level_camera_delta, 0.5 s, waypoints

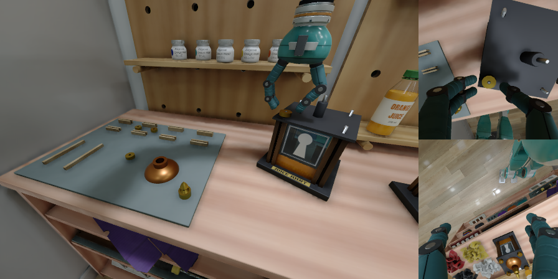R 345 -69 -206, 0 100 0, -71 0 71, 126, tips 0 -75 146, 12 74 147, -12 74 147. L 184 120 351, 0 100 0, 82 0 -57, 38, tips 0 28 145, 12 -27 146, -12 -27 146. Base. Head 45 32. Camera 317, 0 53 85, 100 0 0

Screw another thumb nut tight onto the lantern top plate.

R500500500500500500500 L430480530500430501501t500500500m500500500 B500500500 E499500
